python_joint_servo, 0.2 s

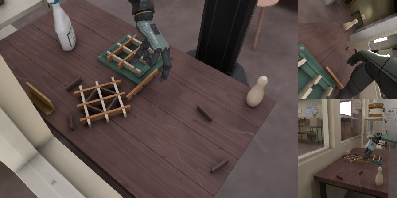R joints 22 9 90 44 -82 -114, 602 -59 80, 49 -7 -87, 14 99 1, 114, tips 20 -10 148, 30 122 150, 8 125 150, -14 48 80. Torso joints 719. Base. Camera 1151 296 777, -50 -33 -80, -52 85 -2
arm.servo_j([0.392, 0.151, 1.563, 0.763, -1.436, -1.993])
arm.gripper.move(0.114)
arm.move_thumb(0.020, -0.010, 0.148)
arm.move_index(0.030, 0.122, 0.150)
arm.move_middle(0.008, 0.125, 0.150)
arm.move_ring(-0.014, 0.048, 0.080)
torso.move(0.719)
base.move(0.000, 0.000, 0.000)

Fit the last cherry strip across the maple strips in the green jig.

arm.servo_j([0.390, 0.161, 1.550, 0.763, -1.434, -1.994])
arm.gripper.move(0.096)
arm.move_thumb(0.019, 0.001, 0.149)
arm.move_index(0.030, 0.111, 0.150)
arm.move_middle(0.008, 0.115, 0.150)
arm.move_ring(-0.013, 0.048, 0.080)
